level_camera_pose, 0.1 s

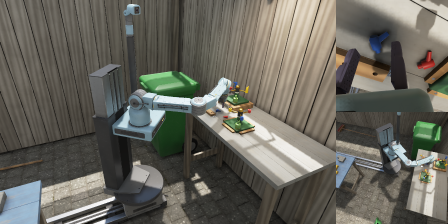R 419 777 1530, 8 98 16, 87 1 -49, 49. Base. Camera 832, 0 48 88, 100 0 0
R605694633508598516587501451049 B500500500

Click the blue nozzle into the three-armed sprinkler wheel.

R605697633508599515586501449046
